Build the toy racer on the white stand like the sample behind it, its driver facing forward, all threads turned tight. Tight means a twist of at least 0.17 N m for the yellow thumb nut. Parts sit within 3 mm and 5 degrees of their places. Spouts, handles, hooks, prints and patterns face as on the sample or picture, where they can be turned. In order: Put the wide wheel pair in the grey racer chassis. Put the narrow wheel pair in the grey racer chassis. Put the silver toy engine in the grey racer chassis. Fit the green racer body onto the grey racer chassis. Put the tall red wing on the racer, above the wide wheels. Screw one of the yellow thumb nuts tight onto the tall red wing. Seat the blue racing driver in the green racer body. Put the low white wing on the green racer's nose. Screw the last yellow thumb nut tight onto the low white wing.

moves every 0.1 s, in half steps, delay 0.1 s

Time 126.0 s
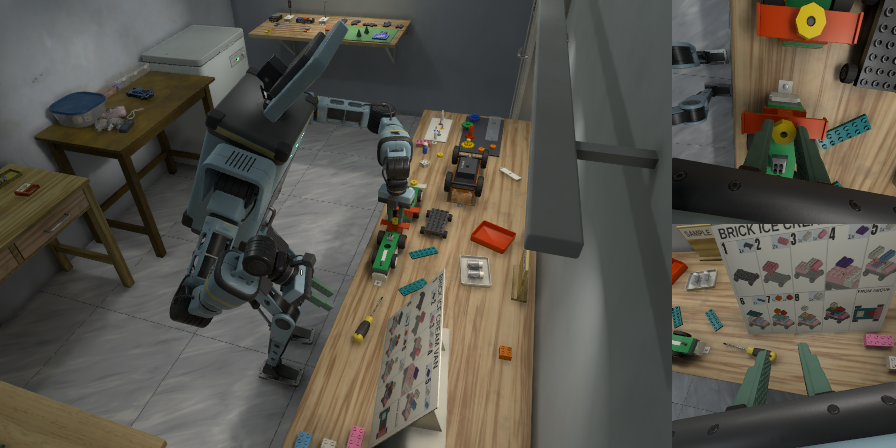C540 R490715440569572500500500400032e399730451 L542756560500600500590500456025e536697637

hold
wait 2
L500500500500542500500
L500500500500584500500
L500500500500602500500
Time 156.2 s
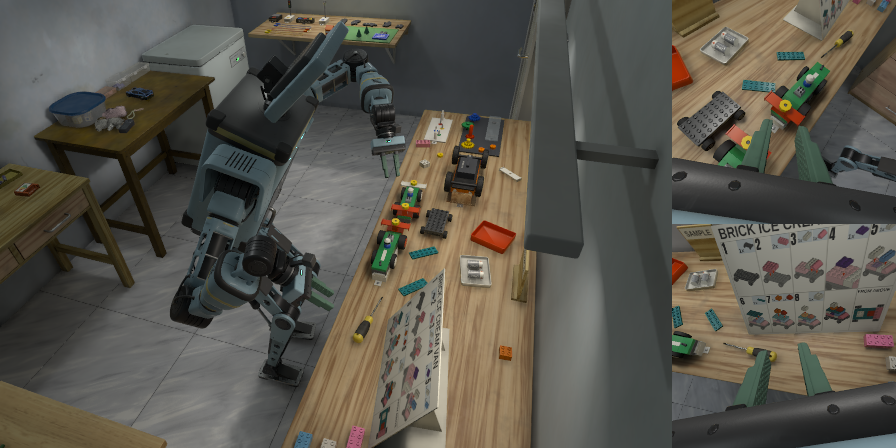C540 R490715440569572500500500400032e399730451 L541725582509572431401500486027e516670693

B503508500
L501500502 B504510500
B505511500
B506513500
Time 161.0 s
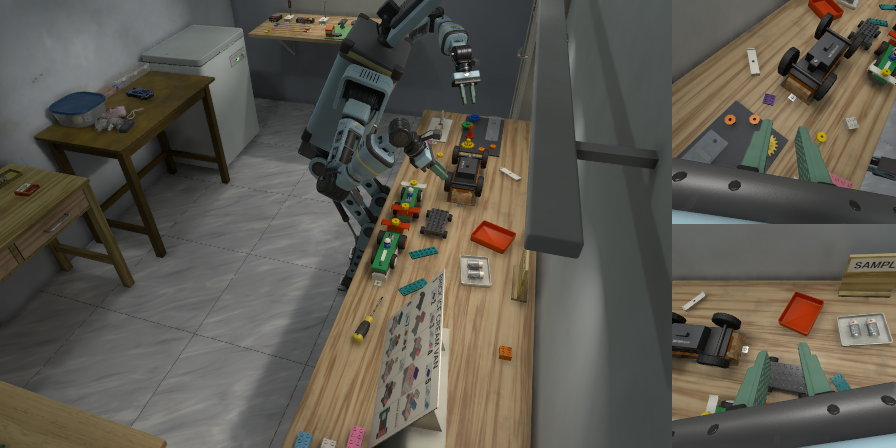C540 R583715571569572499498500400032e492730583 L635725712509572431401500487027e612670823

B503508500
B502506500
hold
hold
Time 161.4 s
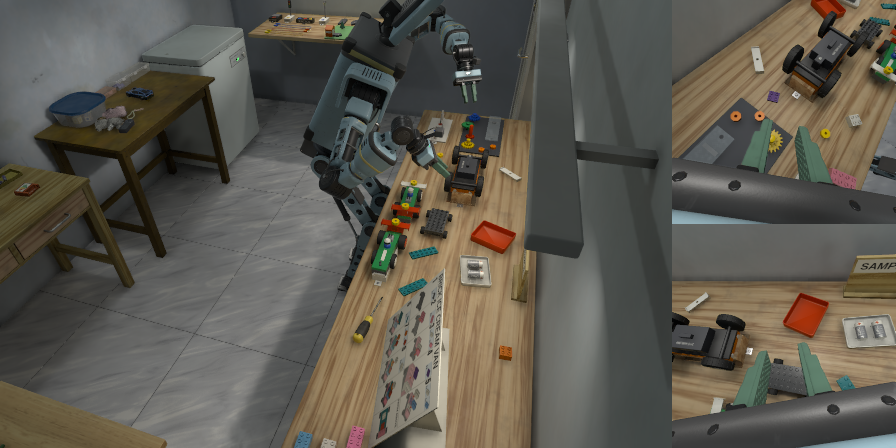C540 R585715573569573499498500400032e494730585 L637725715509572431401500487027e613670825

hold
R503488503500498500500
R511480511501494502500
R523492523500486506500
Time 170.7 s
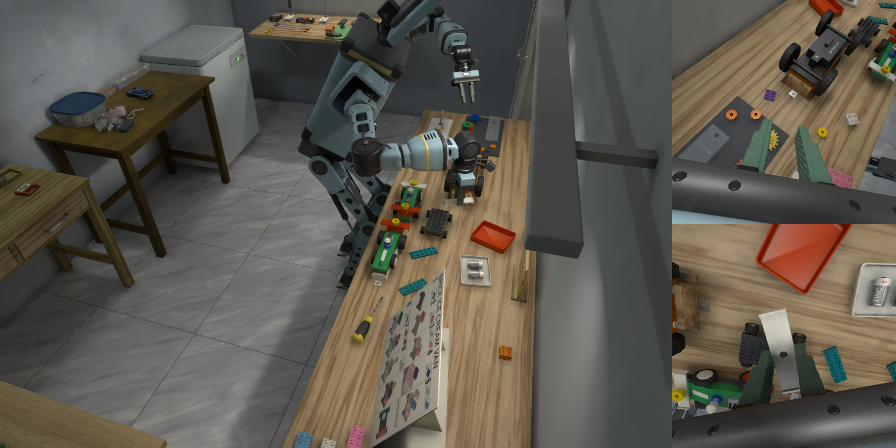C540 R589742566500600500509500400025e514693565 L627725713508572431401499487027e606670824

B448479499
R498500499 B444478499
B444478500
B448480500
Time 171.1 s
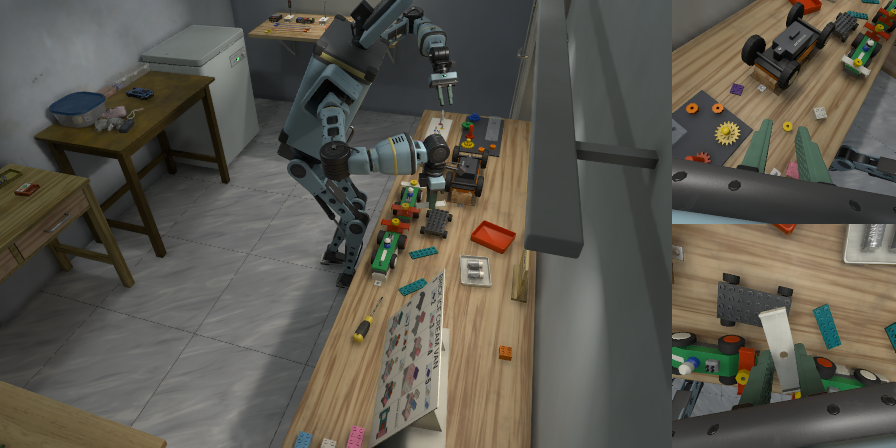C540 R565742563500600501509501400025e489693562 L604725710509572431401500487027e581670821

B455483500
B465487499
B478491500
B491496500
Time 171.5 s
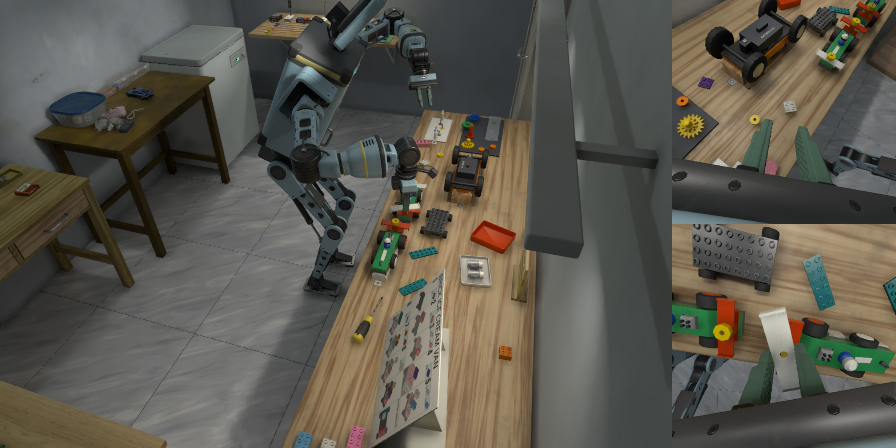C540 R548742561501600501509500400025e471693560 L586724708509572431401500487027e564670819

hold
hold
hold
hold
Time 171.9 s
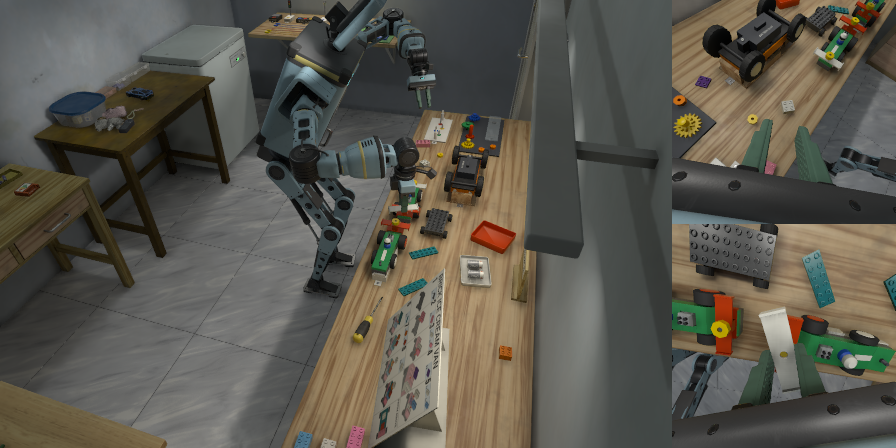C540 R549742561500600501509500400025e471693559 L587725708508572431401500487027e564670819

hold
hold
hold
hold
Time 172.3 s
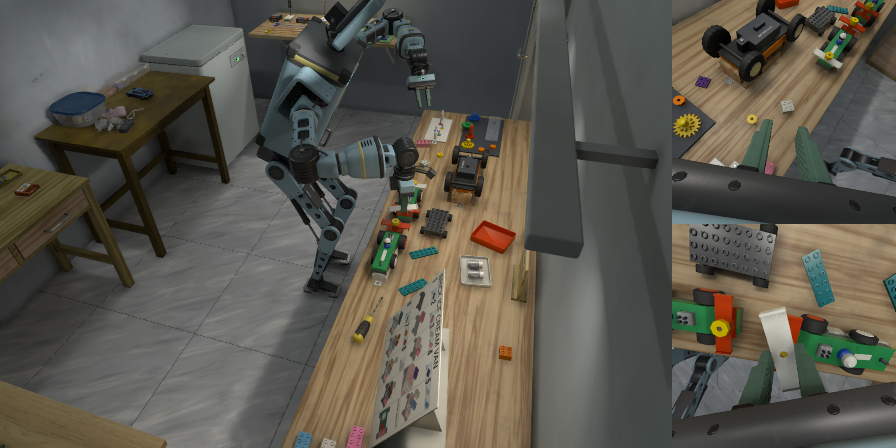C540 R548742561500600500509500400025e471693559 L587725708508572431401500487027e564670819

hold
R489498480500504500500
R477498459500510500500
R464496435500518500500
R455496417500522500500
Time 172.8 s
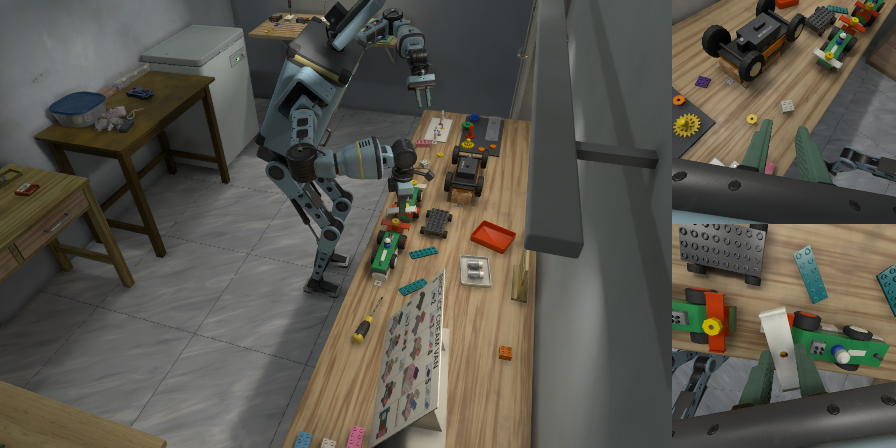C540 R545742555500600501503501400025e467690559 L587725708508572431401500487027e564670819

R448496406500526500500
R448502406500526500500
R453516417498526501500
R464534435498526501500
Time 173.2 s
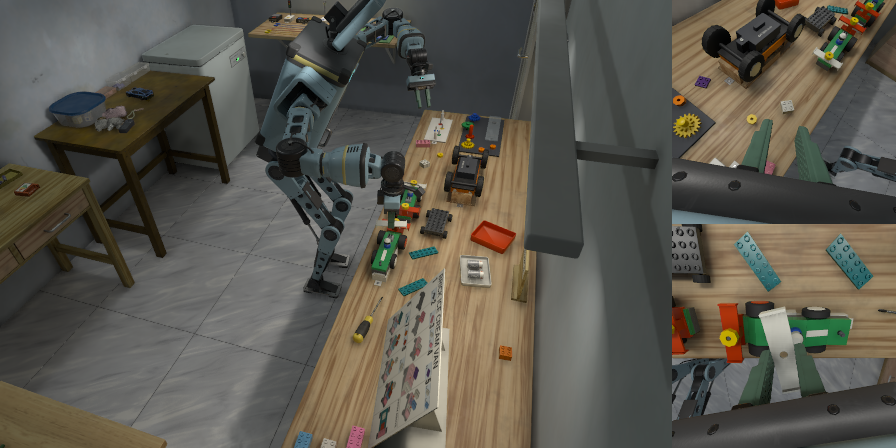C540 R534742535500600501484501401025e460686560 L587725708509572431401500487027e564670819

R476554455498526501500
R485566473498524501500
R494560487500516500500
R499542496500510500500
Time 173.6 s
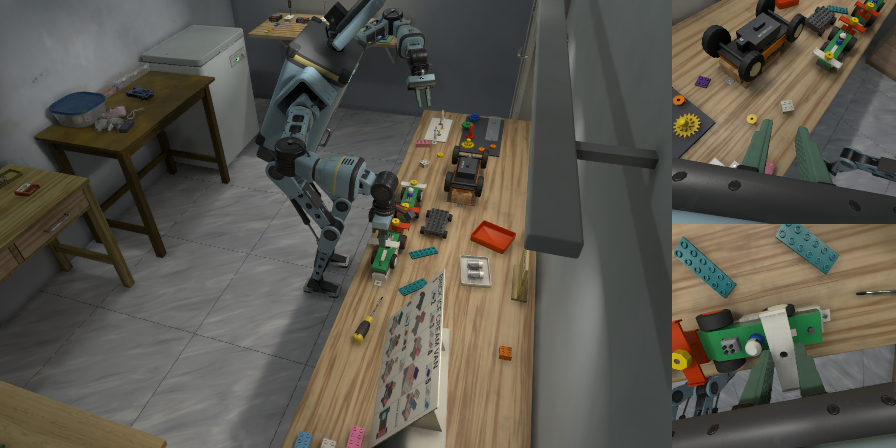C540 R529754527500600500467500406025e461688560 L587725708508572431401500487027e564670819

R500520500
hold
hold
R493502481
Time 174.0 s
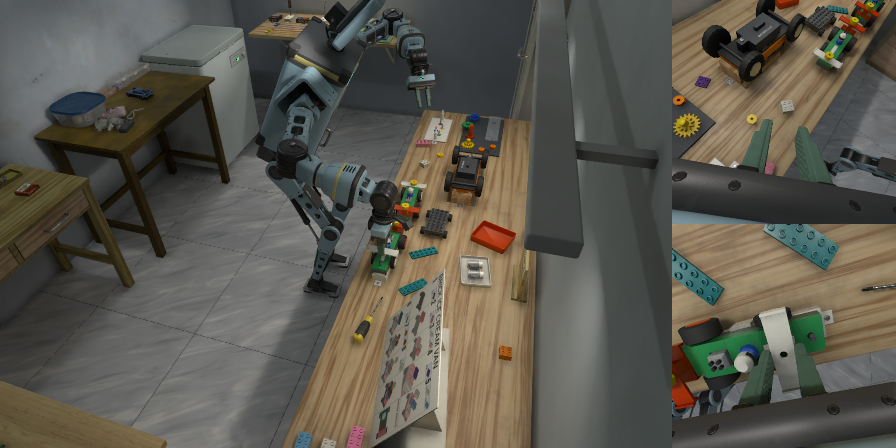C540 R529757526500600500464500407025e461688560 L587725708509572431401500487027e564670819

R488506462
R487508458
R489506466
R492502479
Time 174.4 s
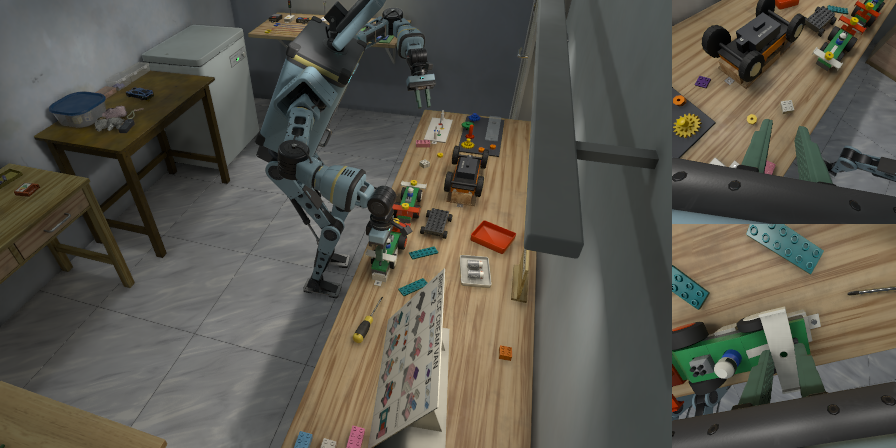C540 R527759519500600501464500407025e463690560 L587725707509572431401500487027e564670819

hold
hold
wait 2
R500502500
R502504499
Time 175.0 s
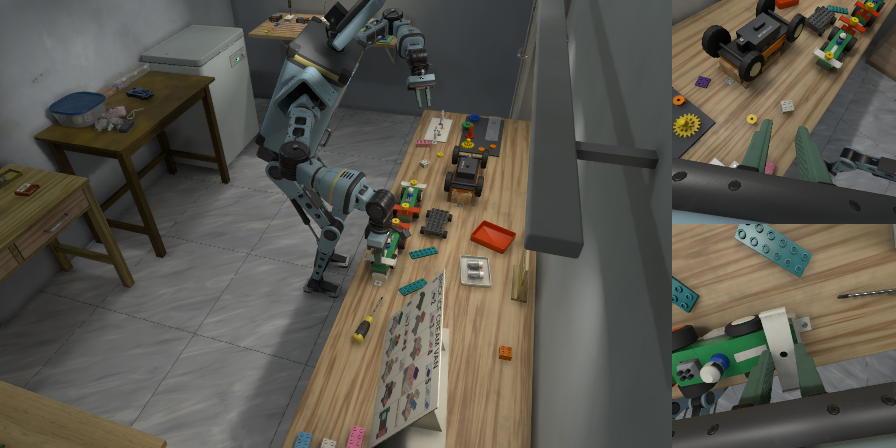C540 R526759518500600500464500407025e463690560 L587725708509572431401500487027e564670819

R502508499
R500510500
R500512500
R500512500
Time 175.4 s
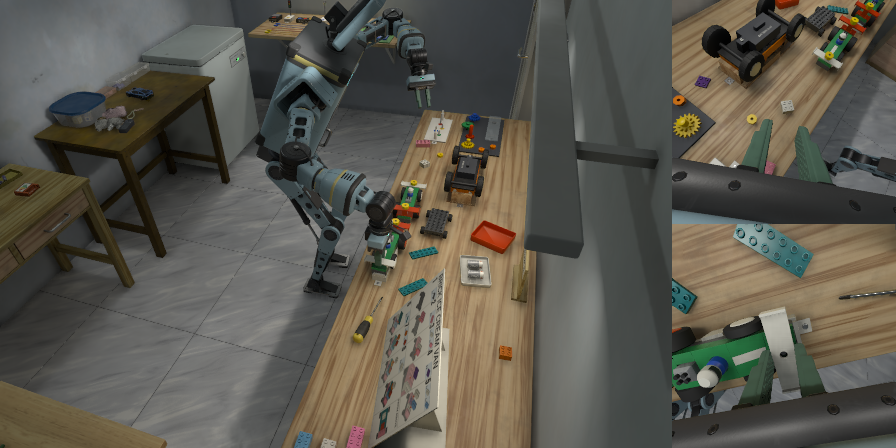C540 R526761518500600500464500407025e463691560 L587725708508572431401500487027e564670819

R500512500
R500512500
R500512500
R500512500
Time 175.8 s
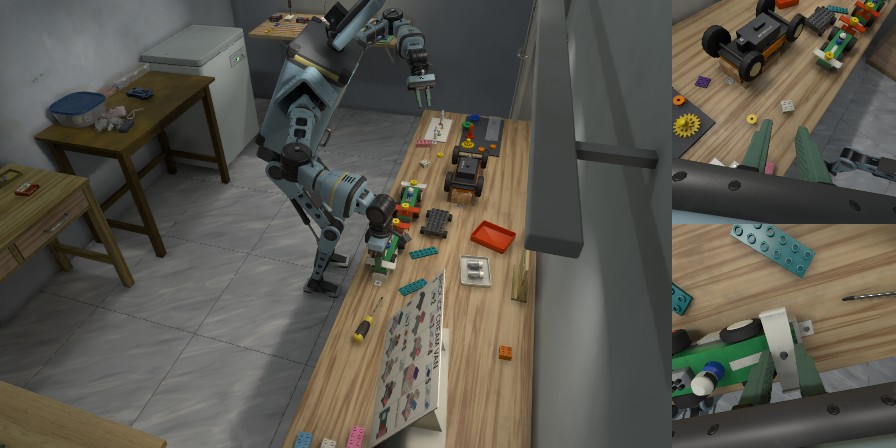C540 R526764518500600500464500407025e464692560 L587725708508572431401500487027e564670819

R500510500
R500510500
R500512500
R500500500
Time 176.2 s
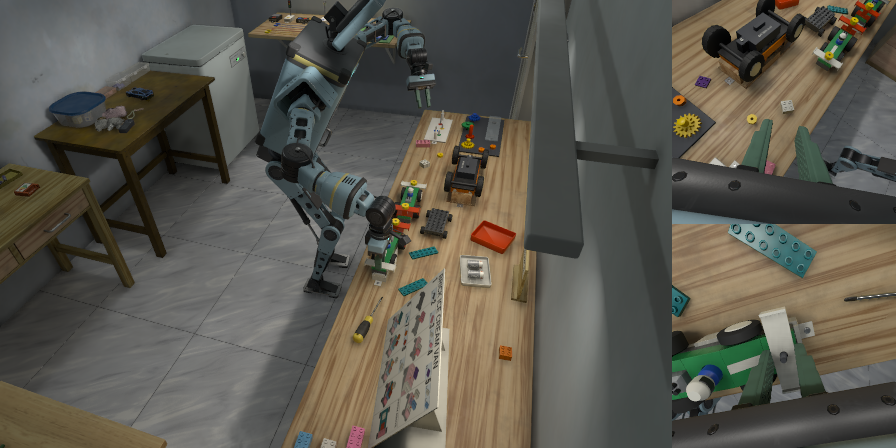C540 R526765518500600500464501407025e464692560 L587725708509572431401500487027e564670819

hold
hold
hold
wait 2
R500500500500500500510
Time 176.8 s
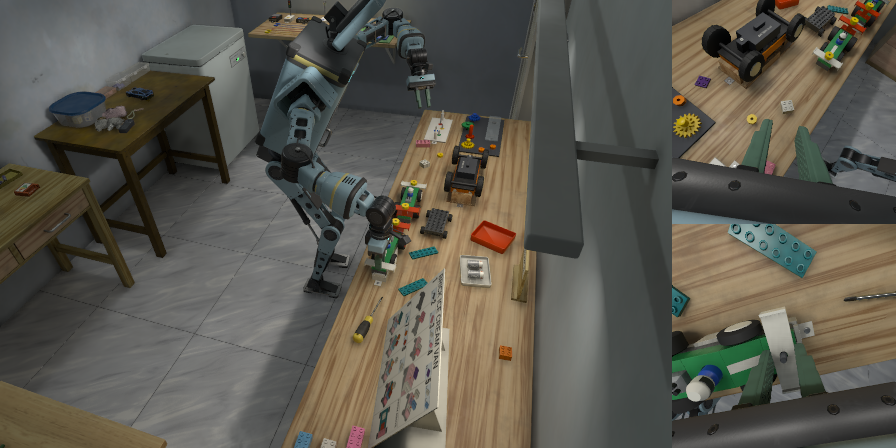C540 R526765518500600500464500407025e464692560 L587725708508572431401500487027e564670819

R500500500500500500506
R501502504
hold
R501494502 L502500506500498500500
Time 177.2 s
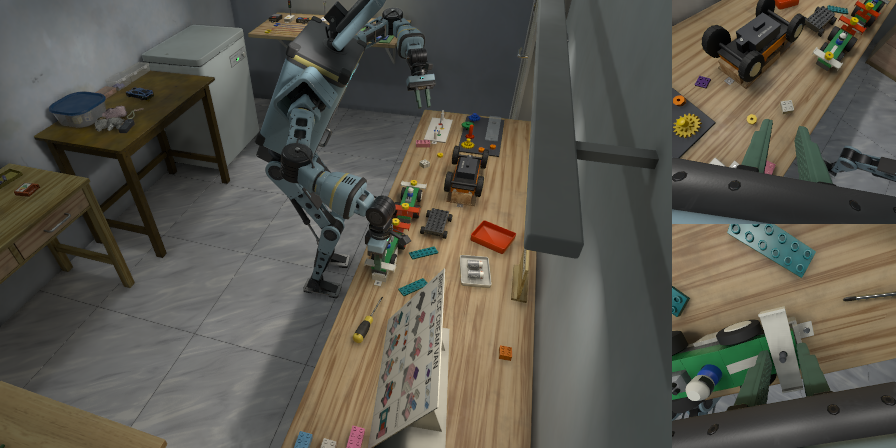C540 R526764518500600500464500407030e464692560 L587725708509572431401500487027e564670819

R501472504 L507500525500492500500
R504446507500498500517 L516500552500486500500
R510424520 L523500579500478500500
R519422540500490500500 L525500595500472500500
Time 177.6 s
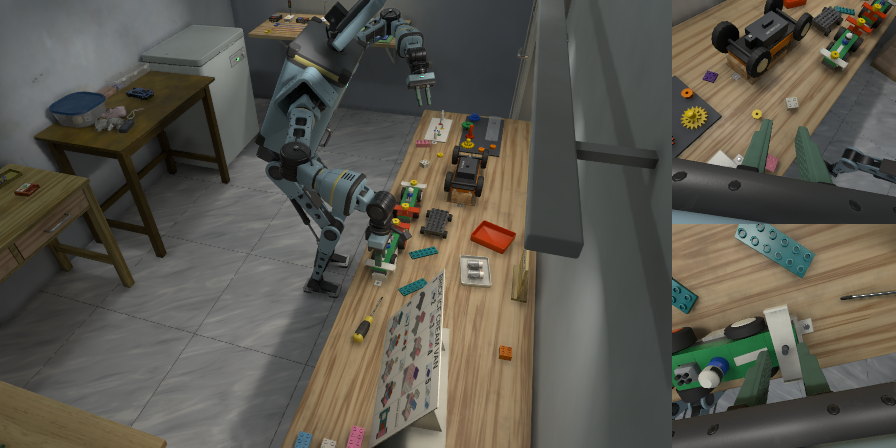C540 R528754520500600500465500406046e462689560 L590725718516572432403500477027e556673827

R530436567500468500500 L525500595500472500500
R542460588500448500500 L524500583502476499500
R550480603500440500500 L518500561502482499500
R554494612500442500500 L512500538500490500500
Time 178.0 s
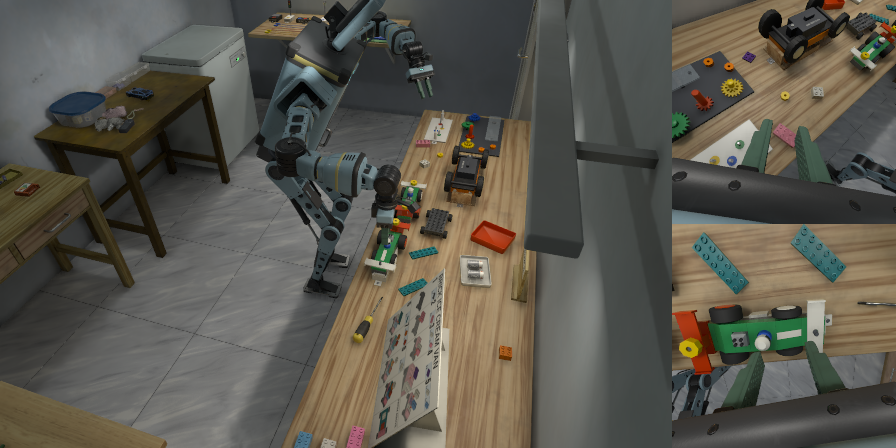C540 R534744534500600499491499400048e462687559 L594725734527572436408500462027e543678837

R556498616502442499500 L505500517500496500500
R556496618502442501500
R556496616501444502500
R556498616500444500500e564538506
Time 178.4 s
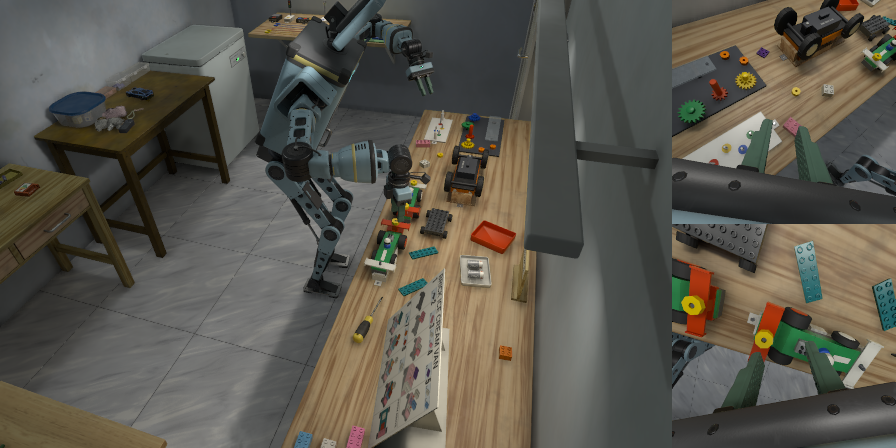C540 R546743559500600500534500406048e471695560 L595725737529572437409500459027e541679838

R556498616502444499500e571536510
R556496616500444500500
R556496618500444500500
R556498616500444500500e593528529
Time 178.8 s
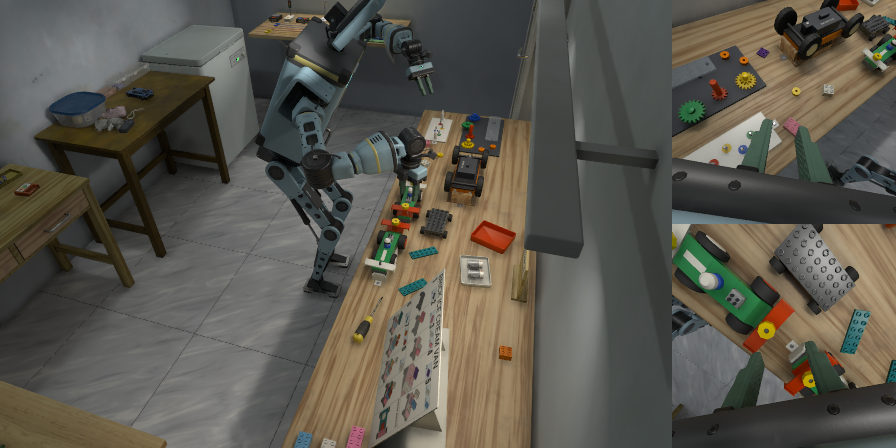C540 R558743584500600499570499429048e488703563 L595725737529572437409500459027e541679838

R556498618502446501500e593508531
R556496618500448500500e596492535
R556496618500452500500e596486541
R553496614500456500500e594486550
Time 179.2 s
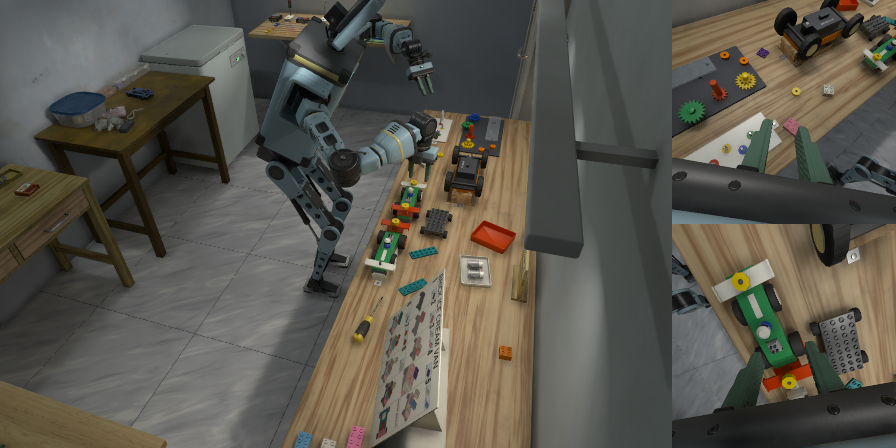C540 R570742610500600499592500462048e509703571 L595725737529572437409500459027e541679838

R554494618502456499500e593480556
R554496618502458499500e592480565
R556496616502458499500e588486574
R556496616500456500500 Le501494502
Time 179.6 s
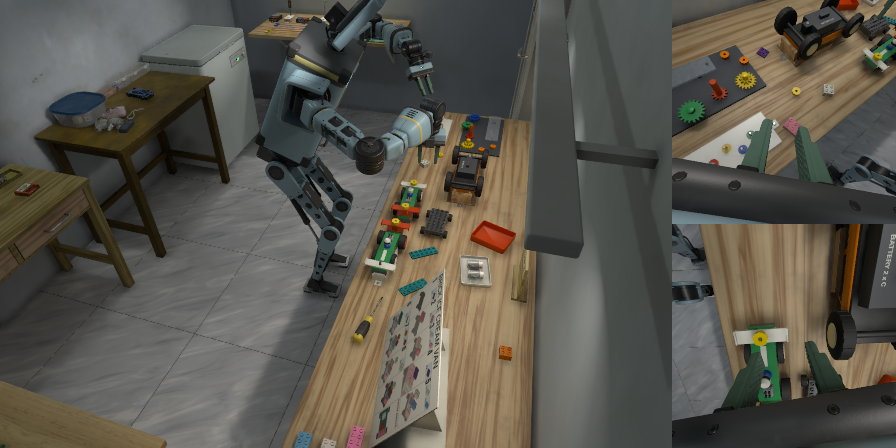C540 R582741635500600500600500493048e529699585 L595725737529572437409500459027e541679838

R554496616500456500500
R556494616501458498500
R554500616502458499500
R553502614500456500500
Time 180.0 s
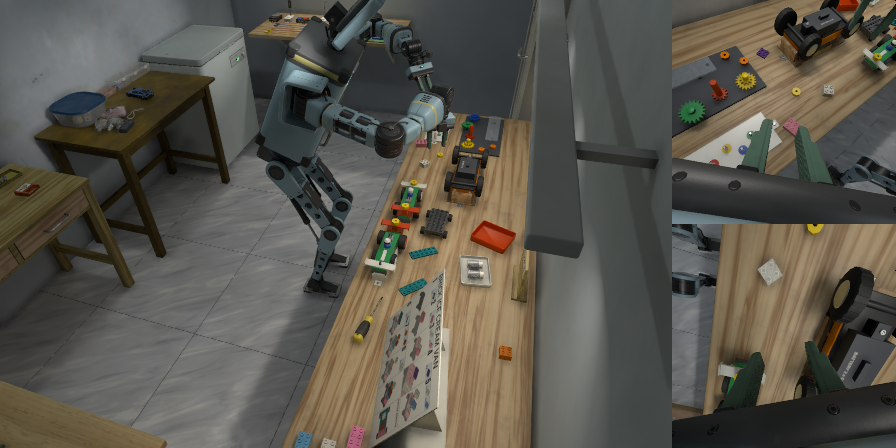C540 R594740660500600500597500526048e545697606 L595725737529572437409500459027e541678838

R549516613499452498500
R542538603501450498500
R531564585502448499500
R518584561502448499500
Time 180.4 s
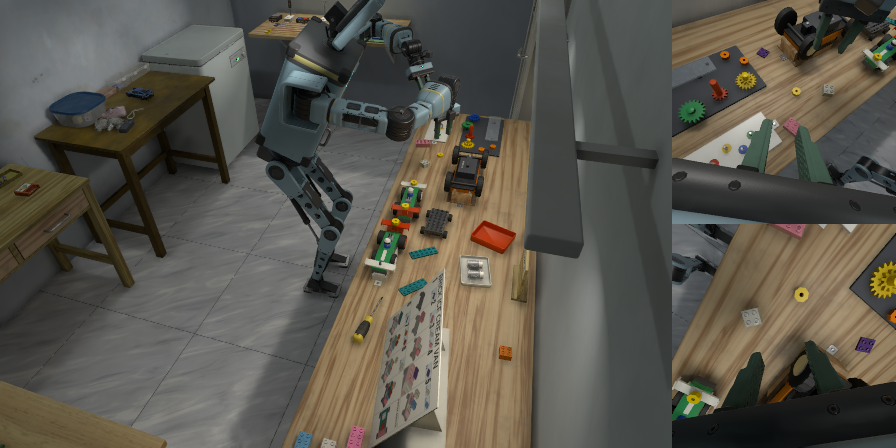C540 R604746683500600500581501559048e552697629 L595725737529572437409500459027e541678838

R506598538499454498500
R499596519499462498500
R496574509502474499500
R497544503502486499500
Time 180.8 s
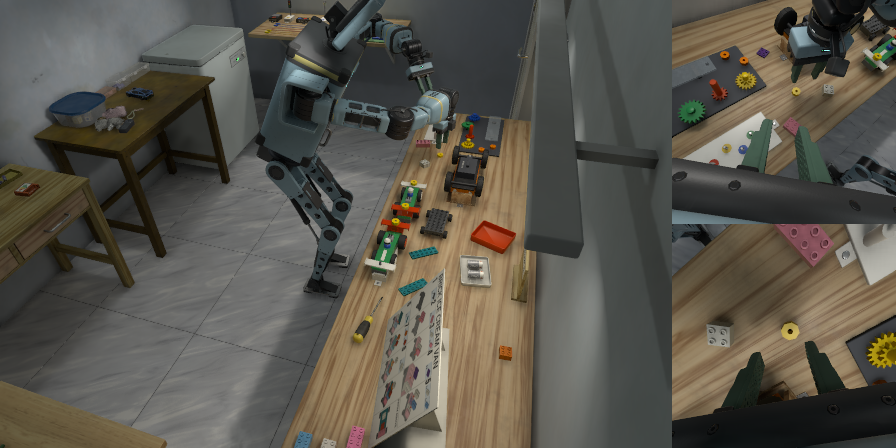C540 R605767691500600500557500582048e551705636 L595725737529572437409500459027e541678838

R498520501499494498500
hold
R500500500500500500500
hold
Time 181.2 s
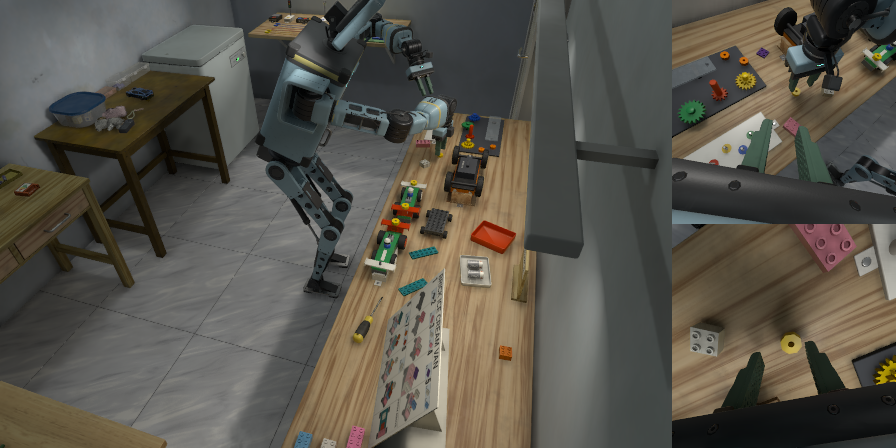C540 R605769691500600500554500584048e551706636 L595724737529572437409500459027e541678838

hold
R502512508500506500500
R504524515500510500500
R504530514
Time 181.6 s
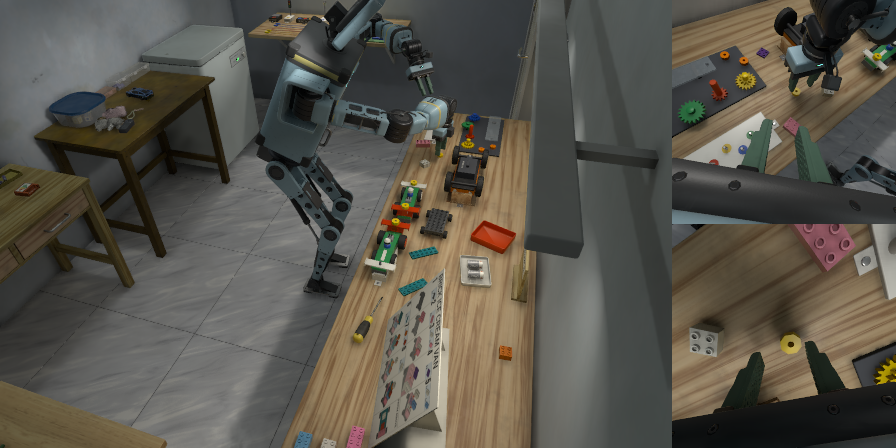C540 R605771692500600500557500582048e551707639 L595725737529572437409500459027e541678838

R502526508500502500500
R500516500
R500506500
hold
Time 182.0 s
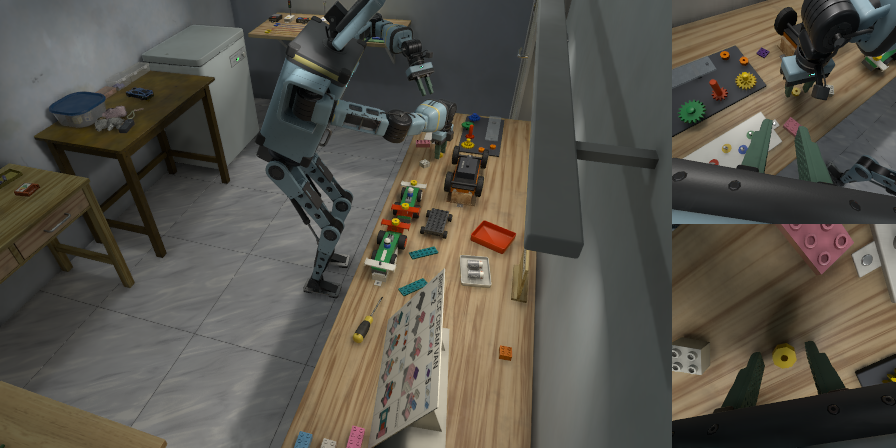C540 R606775693500600500558500581048e550709641 L595725737529572437409500459027e541678838

R501500502500500500468
hold
hold
hold
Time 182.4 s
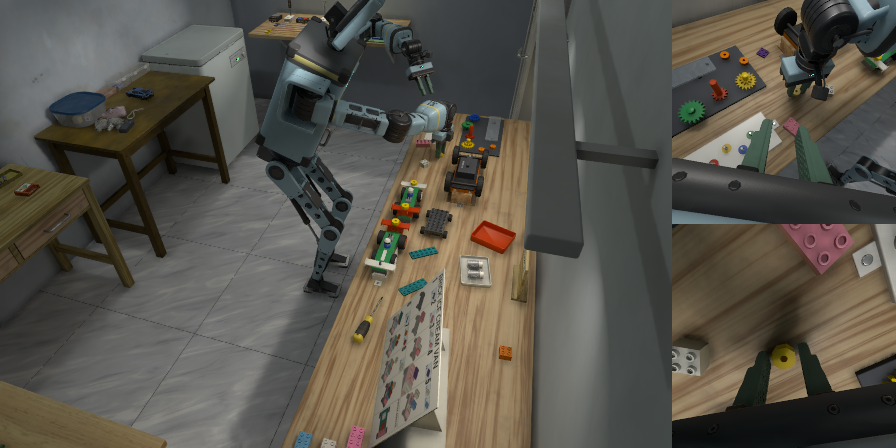C540 R606775693500600500558500581024e550709641 L595725737529572437409500459027e541678838

hold
hold
R499474498
R499448496
R493424483
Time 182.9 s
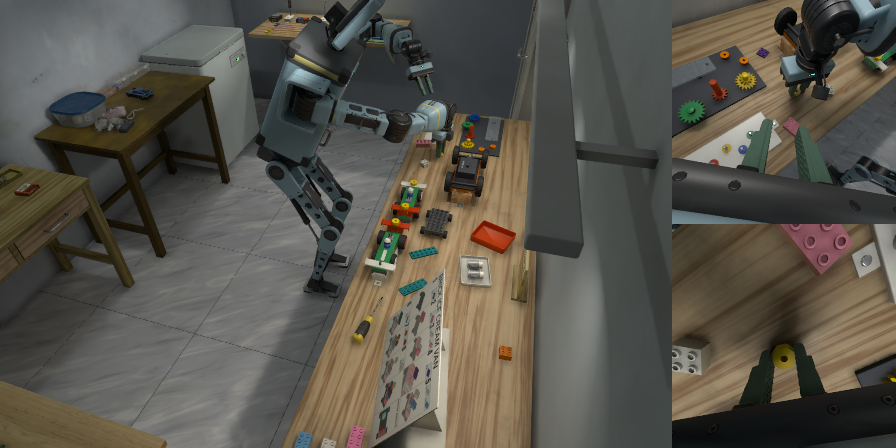C540 R606772693500600500558500581024e551706639 L595725737529572437409500459027e541678838

R485418467501502502500
R474426441501508502500e495480421
R464446419500514500500
R456468398500516500500
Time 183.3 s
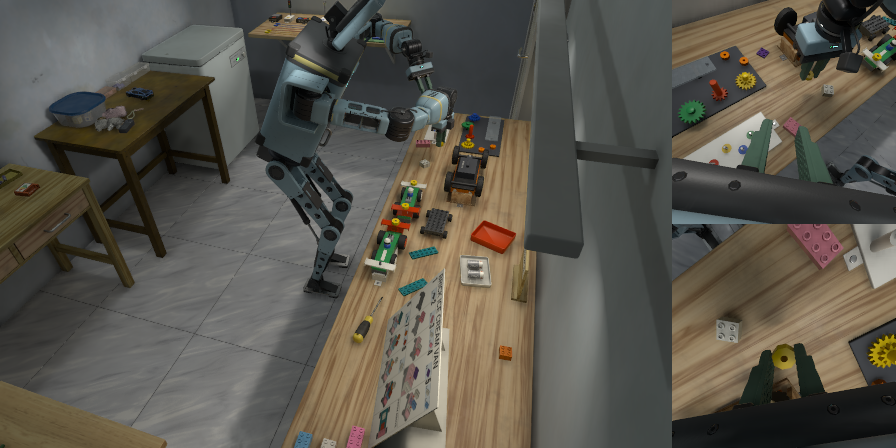C540 R601756684500600500562500579024e550701623 L595725737529572437409500459027e541678838

R453480386501516502500
R448490381501516502500
R447492379501516502500
R447492379499516502500
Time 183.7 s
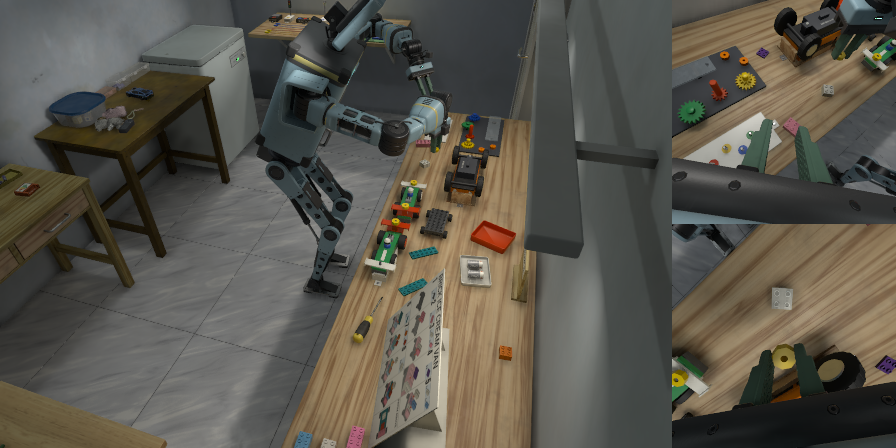C540 R591751660501600500570499571024e539701598 L595725737529572437409500459027e541678838

R448490381499516502500
R448490381500516500500
R448490381500516500500
R448490381500516500500
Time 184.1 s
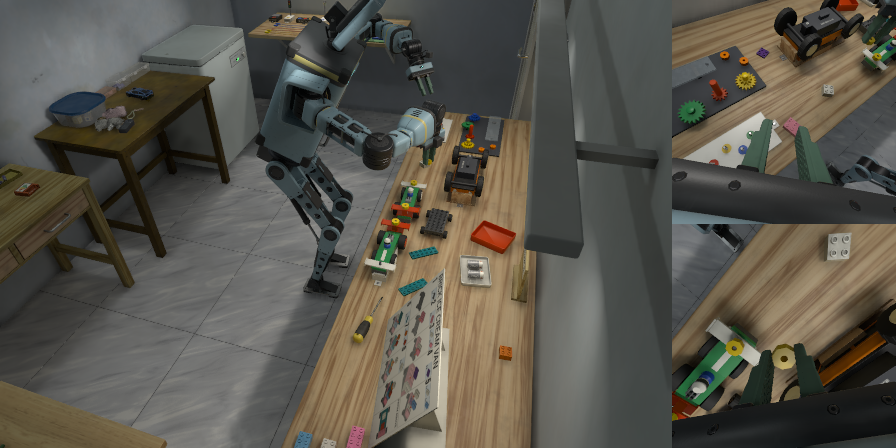C540 R580749634500600500578499562024e522700578 L595725737529572437409500459027e541678838

R450490383498516501500
R448490381499516502500
R448490383501516502500
R448488381500516500500
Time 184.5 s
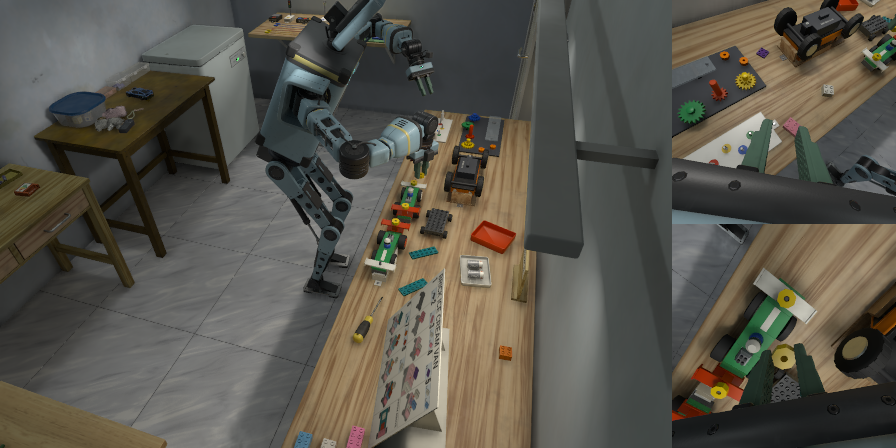C540 R567747606500600500586500551024e501696566 L595725737529572437409500459027e541678838

R448488383500516500500
R448490383500516500500
R450490381498516501500
R450488383498516501500
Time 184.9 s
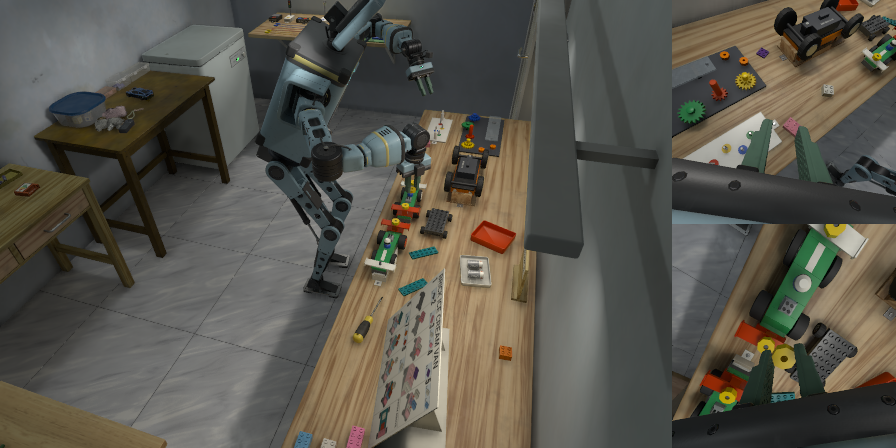C540 R557745583500600500591500541024e481691560 L595725737529572437409500459027e541678838

R448490383500516500500
R448488381500516500500
R448488383500516500500
R448490383498516501500
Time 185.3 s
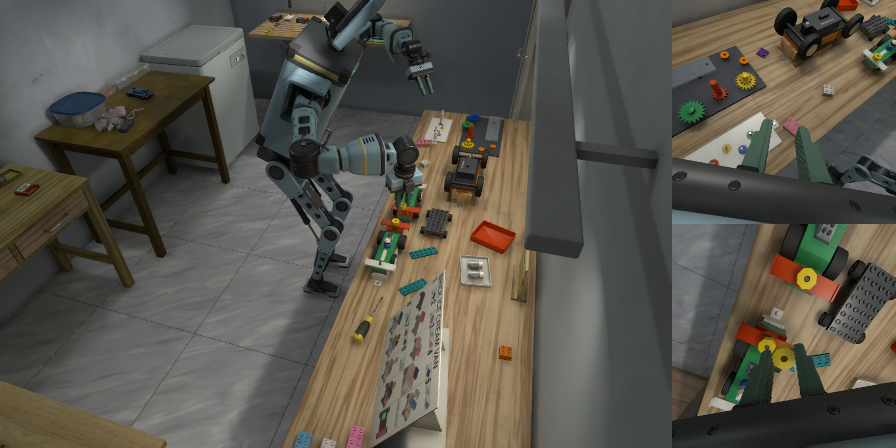C540 R546742558500600501595500530024e467687559 L595725737529572437409500459027e541678838

R448490381498516501500
R448490383500516500500
R449492385500516500500
R454508398498514501500
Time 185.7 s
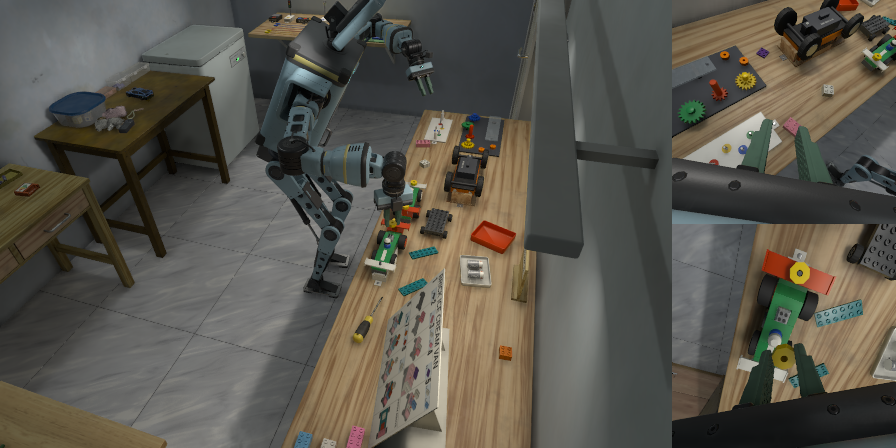C540 R535740533500600501598500518024e462685559 L595725737529572437409500459027e541678838

R461526415498514501500
R473550439498516501500
R485568460498514501500
R495564483498510501500
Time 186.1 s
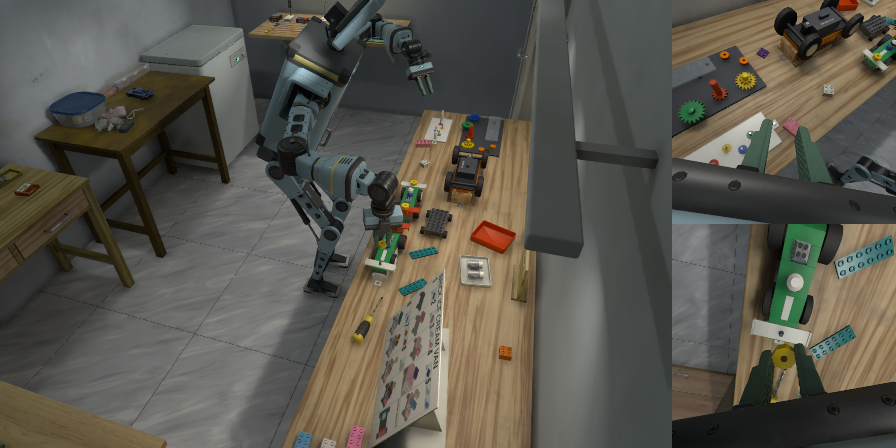C540 R527747516500600501600500507024e464687559 L595725737529572437409500459027e541678838

R498546494500508500500
R500524500
hold
hold
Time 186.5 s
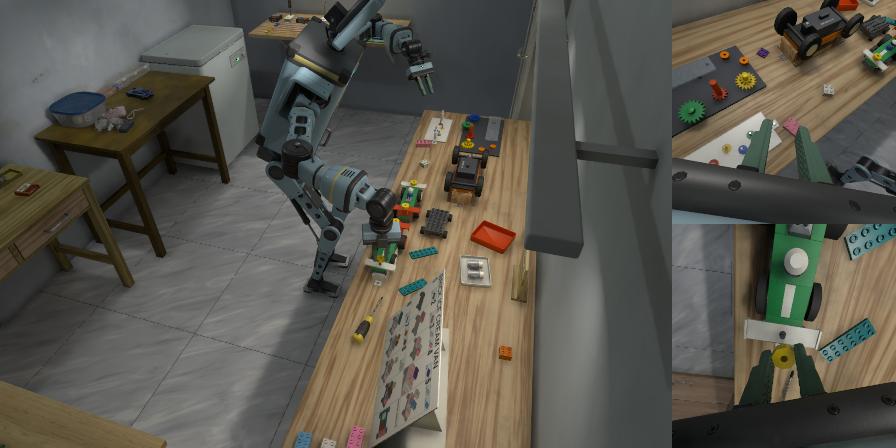C540 R527756515500600500600500503024e465688559 L595725737529572437409500459027e541678838

hold
R499506513
R500510523
R501508518
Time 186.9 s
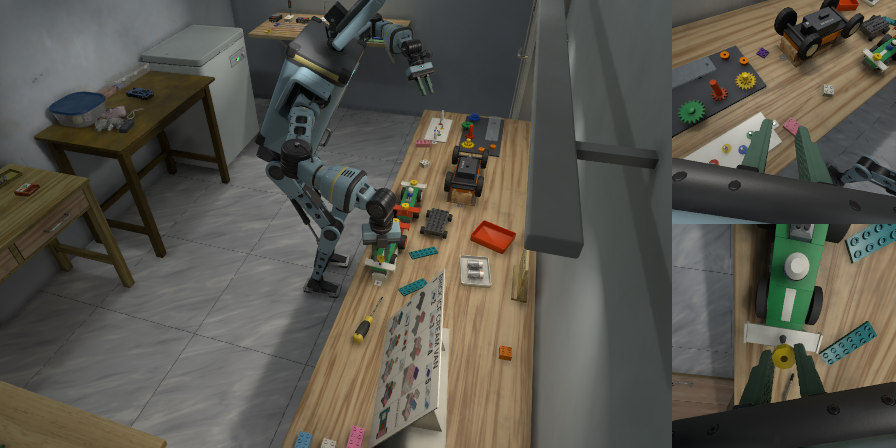C540 R527757518500600500600500503024e464688559 L595725737529572437409500459027e541678838

hold
hold
hold
R500502500
R500504500
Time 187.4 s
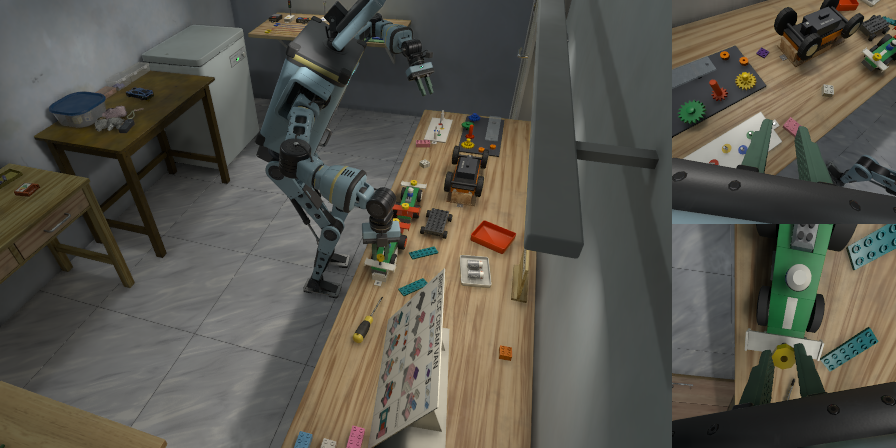C540 R527758518500600500600500503024e463688559 L595725737529572437409500459027e541678838

R499506498
R499508498
R498512501
R498512501
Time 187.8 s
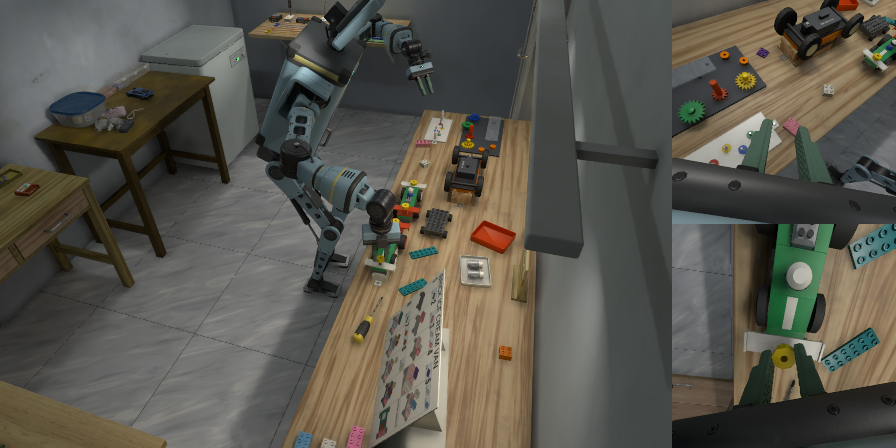C540 R526759518500600501600500503024e464688559 L595725737529572437409500459027e541678838

R500512500
R500512500
R500512500
R500500500
